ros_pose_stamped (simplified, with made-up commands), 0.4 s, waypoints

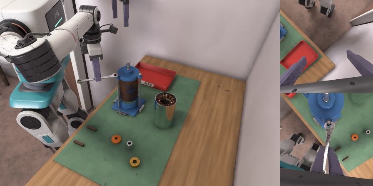R 322 -166 227, 0 0 -100, 30 -95 0, 12. L 392 274 302, 0 0 -100, -50 87 0, 128. Base. Camera 484 -860 737, 2 76 -65, 100 -1 2
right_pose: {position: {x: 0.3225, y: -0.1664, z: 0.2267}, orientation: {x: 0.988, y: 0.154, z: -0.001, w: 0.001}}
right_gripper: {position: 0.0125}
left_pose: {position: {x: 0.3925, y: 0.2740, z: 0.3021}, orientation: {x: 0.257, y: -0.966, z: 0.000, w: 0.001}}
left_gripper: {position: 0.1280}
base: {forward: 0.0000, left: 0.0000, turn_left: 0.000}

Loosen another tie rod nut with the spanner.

right_pose: {position: {x: 0.3306, y: -0.1622, z: 0.2257}, orientation: {x: 0.987, y: 0.158, z: 0.001, w: 0.001}}
right_gripper: {position: 0.0000}
left_pose: {position: {x: 0.3924, y: 0.2739, z: 0.3017}, orientation: {x: 0.257, y: -0.966, z: 0.000, w: 0.001}}
base: {forward: 0.0002, left: -0.0001, turn_left: 0.000}
